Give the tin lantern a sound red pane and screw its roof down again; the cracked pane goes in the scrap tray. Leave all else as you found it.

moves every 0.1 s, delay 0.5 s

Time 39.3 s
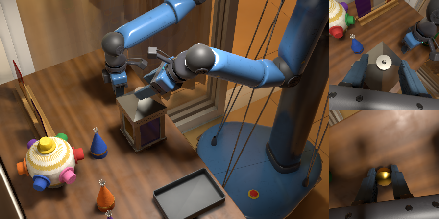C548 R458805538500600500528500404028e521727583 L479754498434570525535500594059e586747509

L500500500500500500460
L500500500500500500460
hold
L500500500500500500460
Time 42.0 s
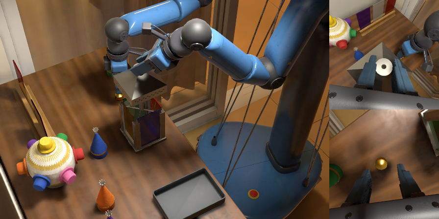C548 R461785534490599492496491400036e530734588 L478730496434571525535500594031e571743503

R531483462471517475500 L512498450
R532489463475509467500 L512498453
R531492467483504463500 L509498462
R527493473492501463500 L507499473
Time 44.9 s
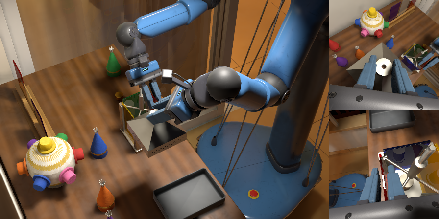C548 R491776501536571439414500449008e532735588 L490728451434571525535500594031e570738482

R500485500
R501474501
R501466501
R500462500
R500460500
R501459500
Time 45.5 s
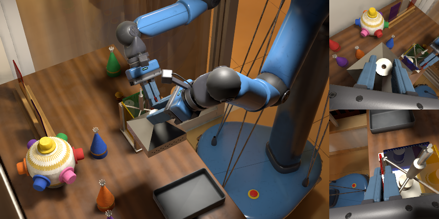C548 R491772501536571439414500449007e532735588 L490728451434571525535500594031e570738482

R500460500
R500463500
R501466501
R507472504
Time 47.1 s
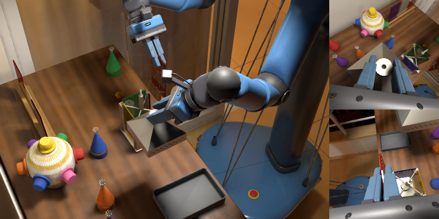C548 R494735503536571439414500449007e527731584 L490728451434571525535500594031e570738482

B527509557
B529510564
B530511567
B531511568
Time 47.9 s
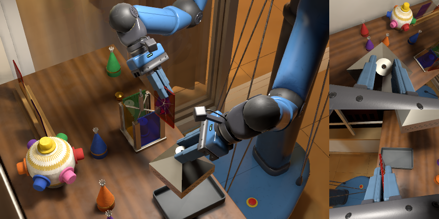C548 R501736466551571450430500429007e513731553 L510728415430571507510500599031e580738466

B515505534
B510503522
B504501509
hold
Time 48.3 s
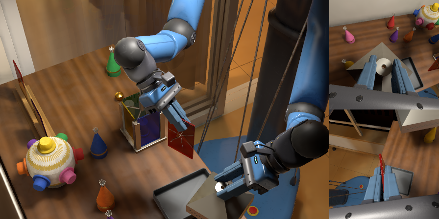C548 R513736441559571461445500417007e507731528 L531728392429571494491500600031e590738455

hold
hold
hold
hold
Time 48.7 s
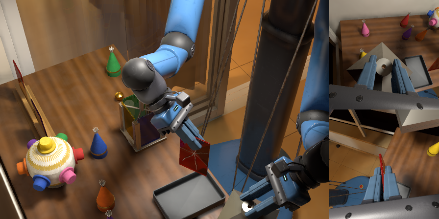C548 R518736432562571466451500413007e506731519 L541728384430570489484500599031e594738452

hold
hold
hold
R500505501494505502500
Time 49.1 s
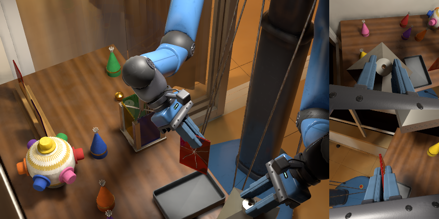C548 R518735433562571465451500413007e506731519 L540728385430571489484500599031e594738452

R499511501488510504500
R499519502483516508500
R497524502479522514500
R495528504479525520500
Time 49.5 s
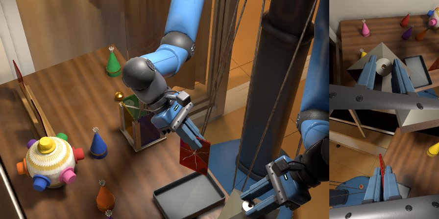C548 R518735432561571464450499414007e506731519 L540728385430571489484500599031e594738452

R494531506482524523500
R495534507487520521500
R496537506491515517500
R498539503495509511500
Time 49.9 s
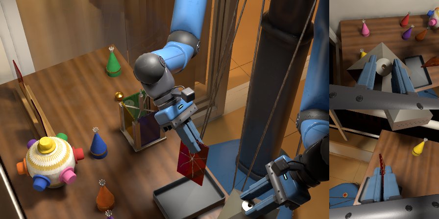C548 R517744432541566436434473430007e515742537 L540728385430571489484500599031e594738452

R499538502498504505500
R499532502499501502500
R500524502
R501513502
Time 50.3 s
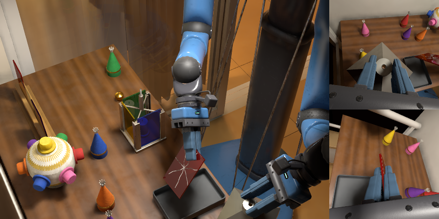C548 R515758435499556417431440460007e524747560 L541728385430570489484500599031e594738452

R501504501
hold
hold
R500509499499500502500
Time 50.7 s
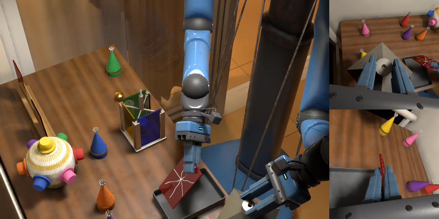C548 R514773436494554416432436464007e524748564 L540728385430571489484500599031e594738452

R500518499498500504500
R500523499498500505500
R501522499498500504500
R501517500498500503500
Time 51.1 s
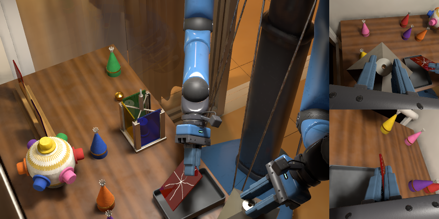C548 R515774436494554416432436464007e524748564 L540728385430570489484500599031e594738452

R501511501499500502522
R501505501499500501500
hold
R500500501
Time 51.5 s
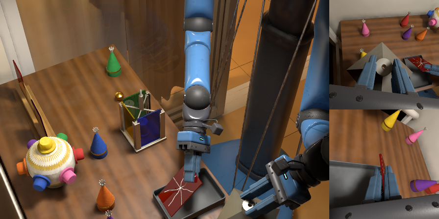C548 R515784435490551414437430466007e524748565 L540728385430571489484500599031e594738452

hold
hold
R501501501
R506506503502500497500
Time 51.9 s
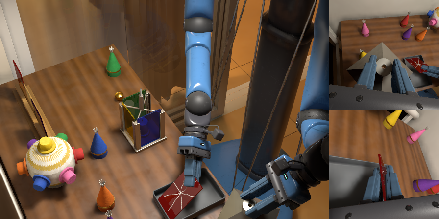C548 R515786435490550414438429467026e525748565 L540728385430571489484500599031e594738452

R512512506504500494500
R514516508504500492500
R514517508504500492500
R512516506504500492500
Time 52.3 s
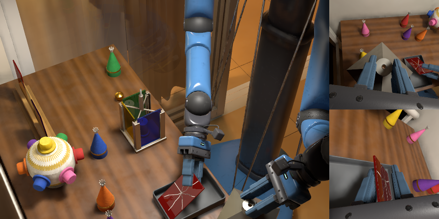C548 R515786435490550414438429467029e525748565 L540728385430571489484500599031e594738452

R510514505504500492500
R508513505504500493500
R507512504504500494500
R504506502502500496500
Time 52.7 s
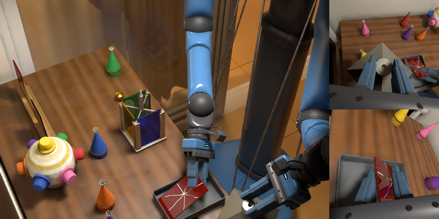C548 R521793438495555417431438463029e525748566 L540728385430571489484500599031e594738452

hold
R500500501
hold
hold
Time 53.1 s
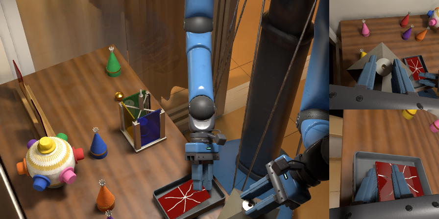C548 R524799440501561421424448459029e525748565 L540728385430571489484500599031e594738452

hold
R500492509
R499484518
R498477523
R496471523
R489460519
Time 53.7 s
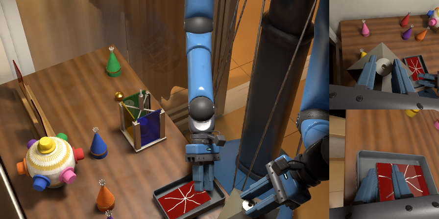C548 R525799440502561421424450459029e525748565 L540728385430571489484500599031e594738452

R481449514
R477443511500500501500
R475443512501500503500
R470447515502498509500
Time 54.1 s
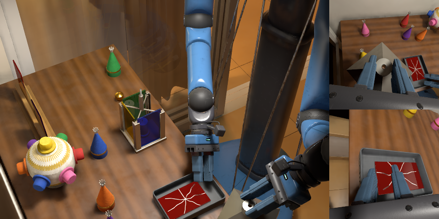C548 R524792448502561421424450459029e525748575 L540728385430570489484500599031e594738452

R463453518502497517500
R455462521505495528500
R448471523509492537500
R444481524513491542500
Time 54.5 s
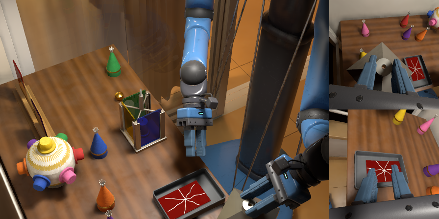C548 R514766455501561421425448459029e526747579 L540728385430570489484500599031e594738452

R444490525517490544500
R446496525522489543500
R446499526527489541500
R447501526532489538500
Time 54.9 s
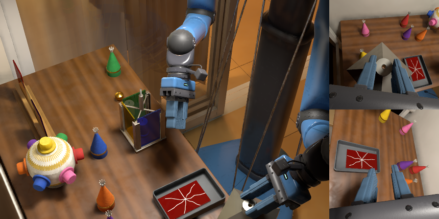C548 R496749464483564425453428449029e527747576 L540728385430570489484500599031e594738452

R448501526536489534500
R448501527540489529500
R449501528543489524500
R450502528545488518500
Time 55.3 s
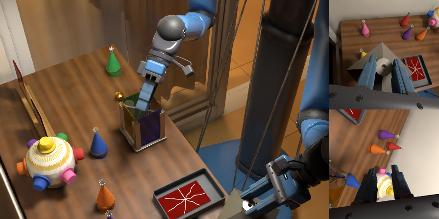C548 R475746474457565437504432427029e528748575 L540728385430570489484500599031e594738452

R450502528547488513500
R450501528548487508500
R451500528549487502500
R452500529548487496500
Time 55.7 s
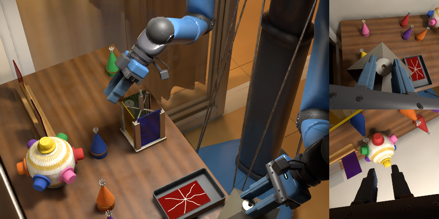C548 R453747486434566464540490409029e524748566 L540728385430570489484500599031e594738452

R453501529547486491500
R453501528546486485500
R453500528544486480500
R454500528540485474500
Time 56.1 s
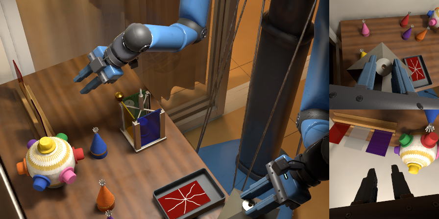C548 R429748499427568502555561442029e514746554 L540728385430570489484500599031e594738452

R454502529536485470500
R454505532531485468500
R455510535526486469500
R461519539517490477500
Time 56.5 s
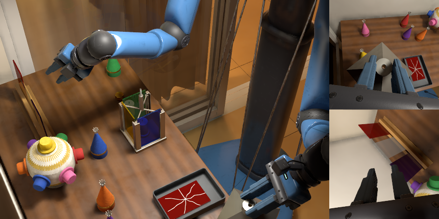C548 R411748510435570531572569496029e497740542 L540728385430570489484500599031e594738452

R468527540509494486500
R478526534
R486518524
R494510513500499500500
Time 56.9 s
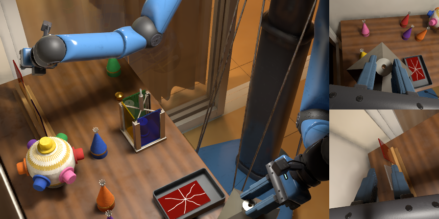C548 R391751523458571556589521540029e476727535 L540728385430570489484500599031e594738452

hold
hold
hold
hold
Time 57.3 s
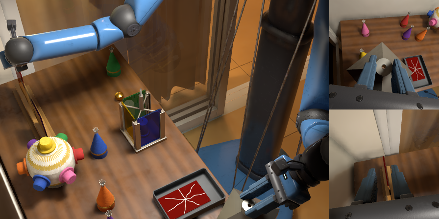C548 R378761539467571562588499547029e469723539 L540728385430571489484500599031e594738452

hold
R500500501
hold
R500500500
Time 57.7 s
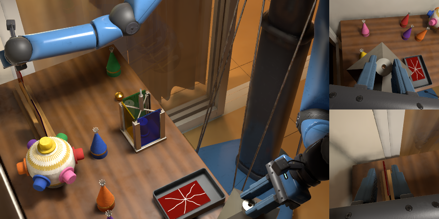C548 R377762541466571562588499548029e469723540 L540728385430571489484500599031e594738452

hold
R500500500
hold
R498504502
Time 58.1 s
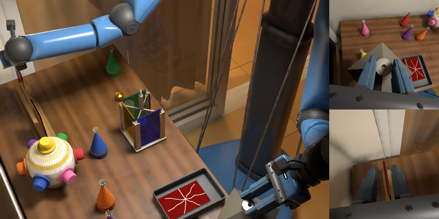C548 R377763541466571562588499548029e469723540 L540728385430571489484500599031e594738452

R495510504
R494515505499499501500
R496519504
R498520503
R499519501
R500516500
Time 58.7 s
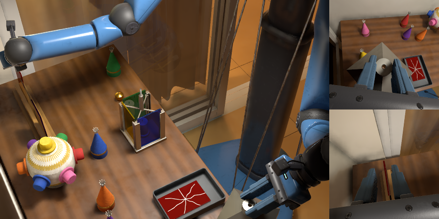C548 R377764541466571562588499548029e468722540 L540728385430570489484500599031e594738452

R500512500
R500508500
hold
hold
